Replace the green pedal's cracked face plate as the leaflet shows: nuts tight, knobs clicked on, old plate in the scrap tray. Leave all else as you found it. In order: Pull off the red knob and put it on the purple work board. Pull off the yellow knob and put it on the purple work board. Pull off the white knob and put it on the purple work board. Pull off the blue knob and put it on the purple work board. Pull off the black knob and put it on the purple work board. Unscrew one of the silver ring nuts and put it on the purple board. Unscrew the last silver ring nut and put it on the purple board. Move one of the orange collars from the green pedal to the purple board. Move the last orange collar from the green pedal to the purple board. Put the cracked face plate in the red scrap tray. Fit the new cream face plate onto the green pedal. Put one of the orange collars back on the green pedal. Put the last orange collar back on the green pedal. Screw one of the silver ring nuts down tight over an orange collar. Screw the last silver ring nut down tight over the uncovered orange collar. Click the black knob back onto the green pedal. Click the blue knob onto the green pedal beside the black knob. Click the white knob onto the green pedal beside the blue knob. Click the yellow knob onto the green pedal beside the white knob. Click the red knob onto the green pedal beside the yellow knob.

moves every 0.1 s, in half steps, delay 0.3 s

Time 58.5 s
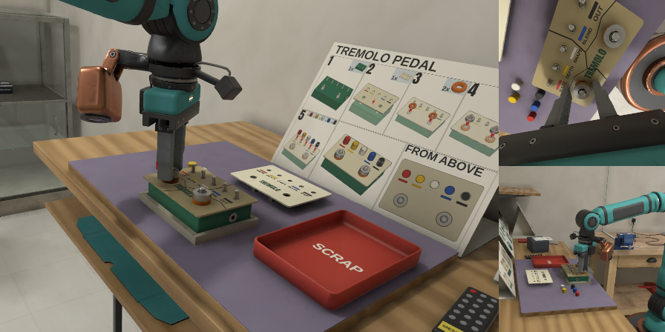C520 R477562402500600500472500404035

R499498498500638500500
R499498498502638499500
R499498498502638499500
R499496498502636499500
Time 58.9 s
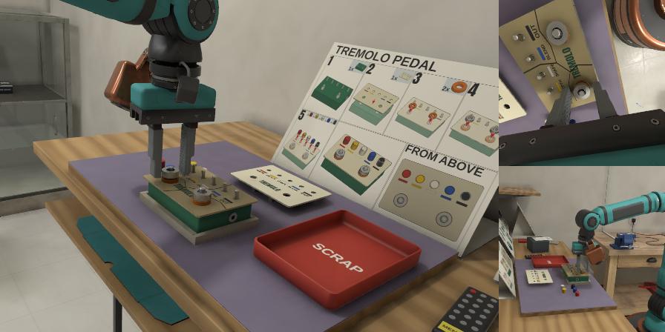C520 R477562402500600499410500456035

R499498498500636500500
R499498498500636500500
R499498498500638500500
R499496498500638500500
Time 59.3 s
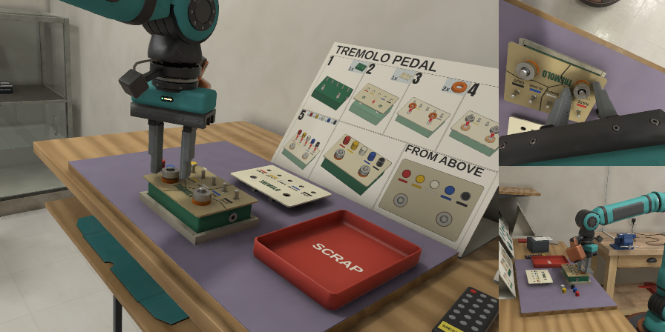C520 R477562402500600500407500536035

R497496497499638498500
R499498498499636498500
R499498498499636498500
R499498498500636500500
